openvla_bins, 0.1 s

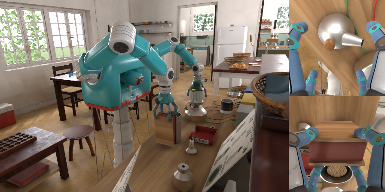R 106 100 1012, 5 95 30, -26 -28 92, 78, tips 0 -47 123, 45 0 123, 0 44 123, -42 0 123. L 411 -6 1569, 4 96 29, 96 5 -29, 118, tips 0 66 123, 65 0 123, 0 -65 123, -65 0 123. Base. Camera 587, -4 -96 -29

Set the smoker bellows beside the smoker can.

128 133 130 128 128 128 127 128 126 128 132 128 130 128 131 129 125 128 129 128 128 128 128 128 128 239 128 128 128 128 128 128 128 128 128 128 128 128 128 128 128
